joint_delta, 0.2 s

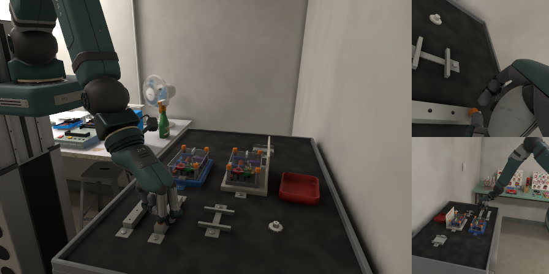R joints 33 44 111 -15 0, 549 -302 23, 5 -3 -100, 83 -55 6, 6, tips 18 32 106, 19 62 108, 7 44 70. Torso joints 788. Base. Camera 711 -655 315, -21 92 -33, 97 23 1

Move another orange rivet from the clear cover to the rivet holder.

R485448524527500501t500500500i499500500m500500503 B500500500
